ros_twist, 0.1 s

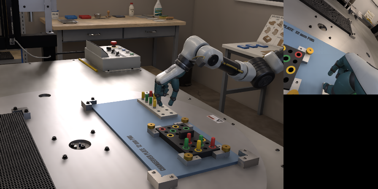R 548 -512 85, 0 0 -100, 86 -51 0, 10, tips 15 29 125, 16 65 126, 6 44 74, -10 40 66, -21 39 59. Base. Camera 1425 316 533, -64 -70 -33, -75 67 4

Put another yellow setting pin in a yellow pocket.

twist: {linear: {x: -0.091, y: -0.213, z: -0.009}, angular: {x: 0.00, y: 0.00, z: 0.00}}
gripper: {position: 0.010}
thumb: {thumb_x: 0.000, thumb_y: 0.000, thumb_z: 0.000}
index: {index_x: 0.000, index_y: 0.000, index_z: 0.000}
middle: {middle_x: 0.000, middle_y: 0.000, middle_z: 0.000}
ring: {ring_x: 0.000, ring_y: 0.000, ring_z: 0.000}
little: {little_x: 0.000, little_y: 0.000, little_z: 0.000}
cmd_vel: {linear: {x: 0.000, y: 0.000}, angular: {z: 0.00}}
